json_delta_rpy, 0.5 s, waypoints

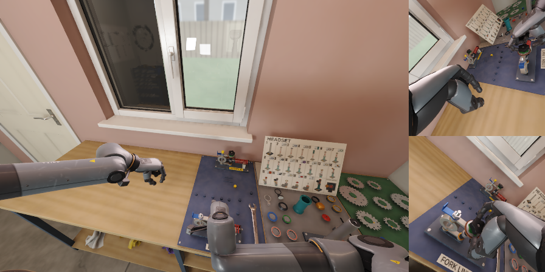R 396 9 120, 1 0 -100, 100 -1 1, 26, tips 18 19 108, 27 79 110, 6 44 75, -13 40 67. L 469 268 232, 0 -1 -100, -73 68 -1, 3, tips 17 -32 123, 25 -60 125, 6 -44 75, -13 -40 66. Base. Camera 137 15 728, 81 12 -58, 15 -99 0

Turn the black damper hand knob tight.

{"right": {"position": {"x": 22.9, "y": -4.6, "z": -2.0}, "rotation": {"roll": -0.1, "pitch": 0.2, "yaw": -0.1}, "grip": 0.25, "thumb": {"thumb_x": -0.2, "thumb_y": -0.6, "thumb_z": -1.0}, "index": {"index_x": -0.6, "index_y": -5.5, "index_z": -1.6}, "middle": {"middle_x": 0.0, "middle_y": 0.0, "middle_z": 0.1}, "ring": {"ring_x": -0.1, "ring_y": -0.3, "ring_z": 0.4}}, "left": {"position": {"x": 0.1, "y": -1.3, "z": -0.1}, "rotation": {"roll": 0.2, "pitch": 0.1, "yaw": -0.3}, "grip": 0.04, "thumb": {"thumb_x": 0.1, "thumb_y": -0.4, "thumb_z": 0.1}, "index": {"index_x": 0.4, "index_y": 0.0, "index_z": 0.0}, "middle": {"middle_x": 0.0, "middle_y": 0.0, "middle_z": 0.1}, "ring": {"ring_x": -0.1, "ring_y": -0.1, "ring_z": -0.3}}, "base": {"forward": -0.4, "left": 0.0, "turn_left": -0.2}}
